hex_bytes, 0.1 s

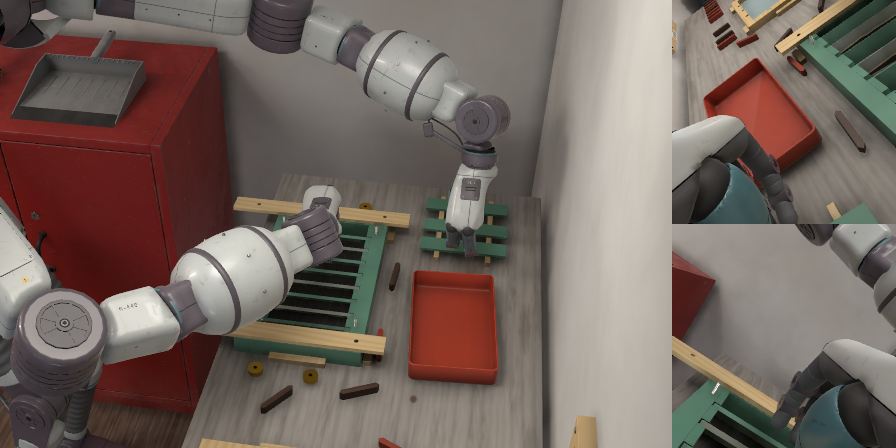R -31 1084 1322, 7 91 41, 15 -42 89, 20, tips 22 35 153, 31 79 155, 6 73 153. L 231 1109 1320, 5 97 23, 17 -24 96, 33, tips 17 1 154, 29 -51 141, 7 -53 138. Base. Camera 1167, 0 63 78, 100 1 0

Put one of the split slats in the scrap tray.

800800800800800800DCB8008008008008008008077EC7FC800800800800800800B417F4807803800800800800800800800800800
